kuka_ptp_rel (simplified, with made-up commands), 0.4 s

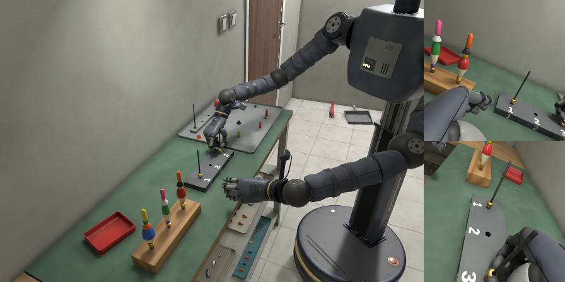R joints 27 36 -24 80 57 -55 -4, 605 -271 42, -3 23 -97, 96 28 4, 3, tips 18 33 106, 18 58 108, 7 44 67, -10 41 60, -22 40 54. L joints 55 15 -57 40 121 -50 -19, 665 14 111, -30 -79 -54, -92 38 -4, 96, tips 15 12 123, 21 -106 124, 4 -106 125, -12 -107 122, -28 -104 102. Torso joints 804. Base. Camera 1077 660 755, -36 -76 -54, -89 46 -5

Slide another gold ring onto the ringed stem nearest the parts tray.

R: GRIP(4.6)
R: SET_thumb({thumb_x 0.1, thumb_y -3.8, thumb_z 2.4})
R: SET_index({index_x -0.4, index_y 5.0, index_z 1.7})
R: SET_ring({ring_x 0.1, ring_y 0.3, ring_z 0.1})
